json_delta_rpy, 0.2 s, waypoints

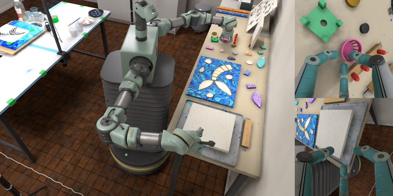R 349 -498 196, 36 54 -76, -43 -63 -65, 49, tips 0 -33 146, 28 16 146, -28 16 146. L 611 617 41, 10 46 -88, 20 86 47, 28, tips 0 22 146, 19 -11 146, -19 -11 147. Base. Camera 213 -1077 1074, -10 68 -73, 99 14 0

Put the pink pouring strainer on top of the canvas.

{"right": {"position": {"x": -0.3, "y": -0.1, "z": 0.0}, "rotation": {"roll": 0.1, "pitch": 0.1, "yaw": 0.1}, "thumb": {"thumb_x": 0.0, "thumb_y": -0.5, "thumb_z": 0.0}, "index": {"index_x": 0.7, "index_y": 0.2, "index_z": 0.1}, "middle": {"middle_x": -0.7, "middle_y": 0.1, "middle_z": 0.0}}, "left": {"position": {"x": 1.0, "y": 3.7, "z": -12.2}, "rotation": {"roll": 0.1, "pitch": -0.1, "yaw": -0.1}, "thumb": {"thumb_x": 0.0, "thumb_y": 0.2, "thumb_z": 0.1}, "index": {"index_x": 0.2, "index_y": -0.3, "index_z": 0.1}, "middle": {"middle_x": -0.1, "middle_y": 0.1, "middle_z": 0.2}}}
